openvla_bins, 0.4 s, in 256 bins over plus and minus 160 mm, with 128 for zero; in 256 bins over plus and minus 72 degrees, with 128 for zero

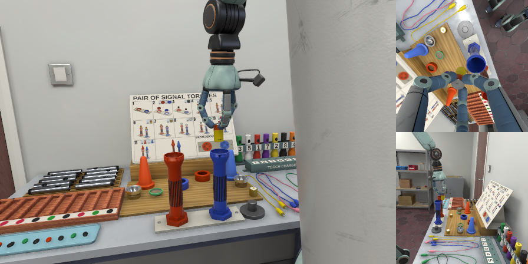R 57 -21 617, 0 95 32, -71 22 -66, 17, tips 0 -20 146, 7 4 145, -18 12 146. Base. Camera 351, -3 -98 -19

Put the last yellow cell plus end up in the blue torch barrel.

127 137 105 128 128 128 4 128 128 128 128 128 128 128 127 128 128 128 128
